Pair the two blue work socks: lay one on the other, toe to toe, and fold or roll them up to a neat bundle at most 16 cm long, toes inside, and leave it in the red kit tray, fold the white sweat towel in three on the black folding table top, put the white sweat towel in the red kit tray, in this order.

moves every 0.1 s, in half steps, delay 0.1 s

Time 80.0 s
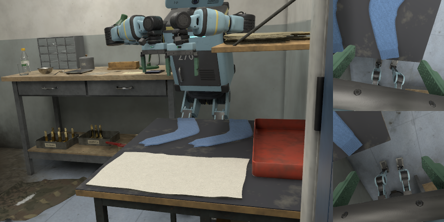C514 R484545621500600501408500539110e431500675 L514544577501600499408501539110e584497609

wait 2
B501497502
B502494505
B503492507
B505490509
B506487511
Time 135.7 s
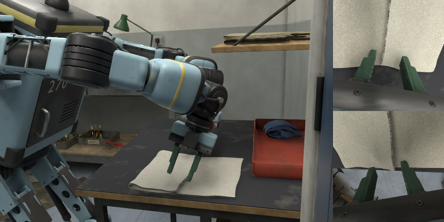C514 R504590436464593492591533473042e461512405 L519589481481598490407485532042e504528557

R580496484521508463497e484500473 L577500487457498479500
R574500484520508464497e484508476 L576502488464496490500
R567496486520508467497e484506479 L570498489469496502500
R543498490514506478500 L543502492480498504500
R517500496 L515502497
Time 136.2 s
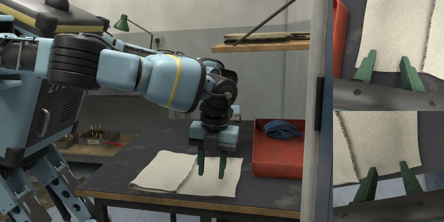C514 R523589432495599511595509470039e458512399 L539589478491591459405504531042e504532566

hold
hold
hold
hold
R518514494 L519510493502500510500
R536528489 L537520487504500517500
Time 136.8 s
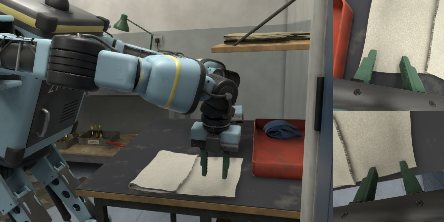C514 R524589432497599512595507469039e457512398 L539589478491590458405505531042e503532566

R536538489 L537528484504500517500
R528536492 L528532489502500510500
R517536496 L515534495502500504500
R508534497 L506534500
R501522498 L500524500
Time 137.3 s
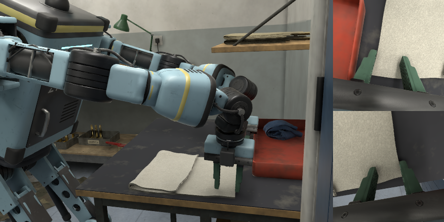C514 R532598429496599512595507470039e462520407 L547597476480590460405493531042e501533547

R494512500500500500490 L496510502500500500490
R493510502 L493510502502500501490
R489510504499500502490 L492510503502500501490
R490510502500500500490 L492508503503500500490
R490510502500500500490 L489508504502500501490
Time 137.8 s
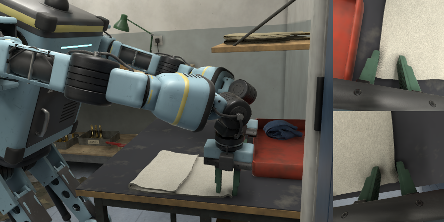C514 R531600430497599512595507469029e461521407 L547598476481590460405493531032e501534547

R493510502500500500490 L493508502500500500490
R493510502500500500491 L492508503500500500490
R494510500500500500494 L495510503501498498493
R493510502500500500495 L493510502502498501494
L496510502500500500500
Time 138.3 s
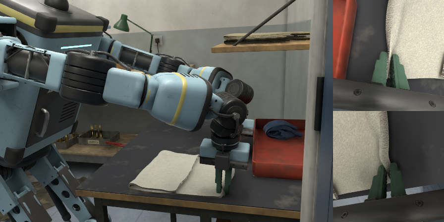C514 R529600430497599512595507469008e460521405 L544598477481590460405493530006e501535552

R494510500 L496508502
R490494502500498497500 L495492503501500496500
R485472503500498494500e486470467 L489472504501498493490
R479456503499498492500 L485456505496496483500
R476452506498498490500 L479452506494496474500e510480580
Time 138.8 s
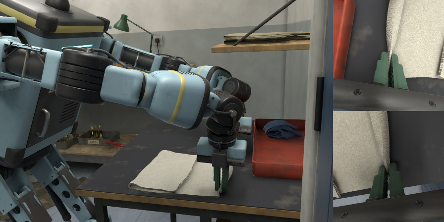C514 R527597431499599512595504470005e458518401 L543596477484590460405496530005e502535557

R471456509498498490500 L472456508490498465500
R467456508498498490490 L468458510488498458500
R455456509498498490500 L456456512491496471500
R440456515496496489500 L437456515497496492500
R428462520498496487500e454460455 L426462518502496504500
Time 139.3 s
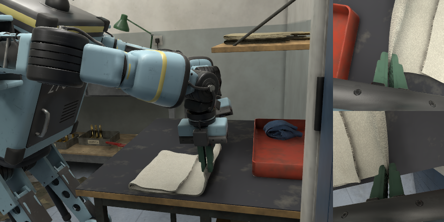C514 R519585433509599509596494472005e451508389 L534583479512587453407527526005e503531578

R419470520496496486500 L418470519502496510500
R415482522496496486500 L414482521503496508500
R411496524496496486500 L410498523503496505500
R412512522496496486500 L412516522500496497500e491512526
R417530523496496483500 L416532521498496490500
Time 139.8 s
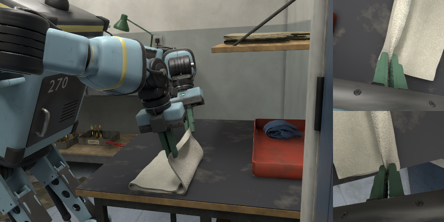C514 R497578439522597506595480476005e438501378 L512577485510588454405522522005e502529586

R429546521496496483500 L429546518496496486500
R446554514496496486500e491536495 L446556514495494485500
R464556508495496488500e499540502 L464558508496496486500
R479552506496498489500e499542502 L479552506498496487500
R486536504499498492500e497532503 L486536504497498492500
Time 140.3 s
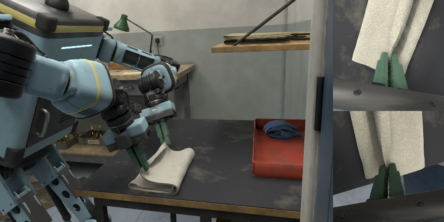C514 R479589443535594503592466480005e433510375 L494589489522585452407534517005e497539591

R487514502498498496517e497514500 L487514502498498496516
R487500502498500499500e498502499 L487500502
R487496502500500500534 L489496501500500500527
R487498502 L487496502
R487496502 L487496502
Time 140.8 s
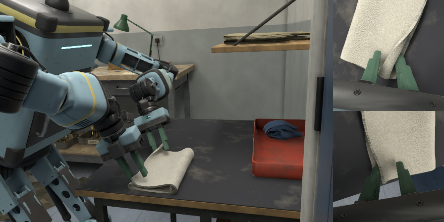C514 R476594444539592503591462481035e433514375 L491593489526583451409538515035e495543591

R485486503 L485486503
R479468503 L478468505
R479462503507520504500 L481462507501484508500
R486470498519552508500 L489472507500456521500
R491480495526574512500e493506496 L496480507498436530500e500518469
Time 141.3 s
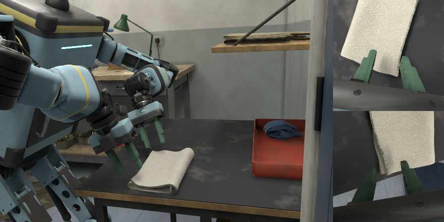C514 R471589445539592503591463480042e430512373 L487588490526583451408537514042e495543590

R494482495529584512500e493506496 L499484507499426536500e499520467
R495484496531586513500e490508497 L499486507499424536500
R495486496531586513505e487510494 L499488507499424536505
R495490496531586513500e485512493 L498490509499424536500
R497492495531588513508e482514493 L498492509499424536504
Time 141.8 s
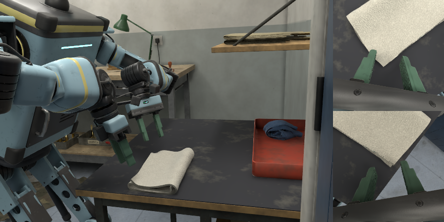C514 R469583444530596502554485417042e427514372 L486583493526591467412508454042e494549581

R498492496531588513500e479512490 L496494507499424536500
R497494497531586513500e477510490 L495496506499424536500e502502486
R496496499523564510500 L496498505499444526500e512484495
R498498499510528503500 L500498503501476511500
hold
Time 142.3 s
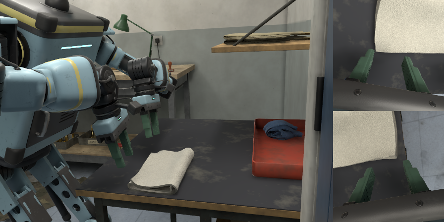C514 R468581443521597508476514404050e422517370 L485581495513597480465485408050e493552577

R502500501500500500500
hold
hold
R511510496497500492500 L511510496497498492500
R529524493493502478500 L528522492493496478500
R541534493489506467500 L539532488489494467500
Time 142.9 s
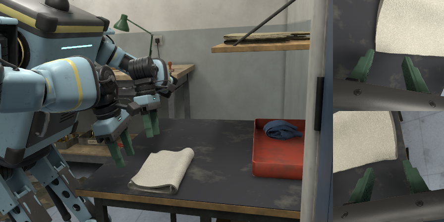C514 R469581443524597508470515406050e422518370 L486581494514597480470485406050e493552577

R545536491487506463500 L546534487487494463500
R545536491487506463500 L544534488487494463500
R540536490487506466500e507538514 L539534488487494466500e488512511
R529534493491504477500 L529532491492496475500
R518530497496502489500 L518532494
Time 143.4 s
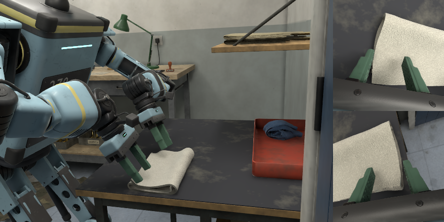C514 R481591440553585496470514406050e424528373 L497591491545585472470484406050e490555580

R510530498 L510532498
R507530498 L507530498
R506522502 L503522497
R505512504500500500490 L500514494500500500488
R506510508502500501490 L499514492
